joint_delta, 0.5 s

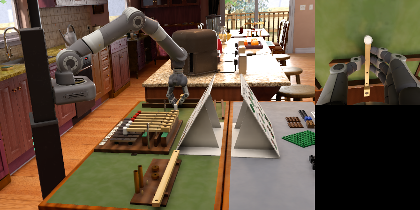R joints 2 57 20 78 -34 59 -135, 688 129 45, -5 3 -100, -77 63 6, 10, tips 0 -18 176, 30 15 179, 0 16 178, -30 17 178. Torso joints 788. Base. Camera -164 -1785 627, 34 90 -27, 93 -37 -6

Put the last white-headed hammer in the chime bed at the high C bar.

R503479504506500517493490t500505498i500497499m500496499r500497499 B500500500
